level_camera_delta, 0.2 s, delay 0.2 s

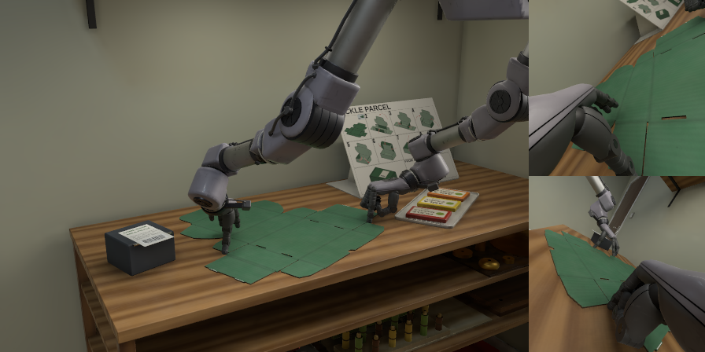R 277 515 1377, -43 89 -16, -90 -44 -3, 0, tips 21 44 80, 21 49 125, 5 44 74, -11 40 66, -27 37 60. L -99 504 1247, 2 98 21, -11 21 -97, 96, tips 13 17 120, 26 -105 124, 5 -106 125, -16 -106 122, -40 -102 103. Base. Camera 525, -1 27 96, 100 3 0

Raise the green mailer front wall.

R503501467489493500500t500500500i500498499m500500500r500500500l500500500 L487501513500500500500t501500501m500501500 B500500500
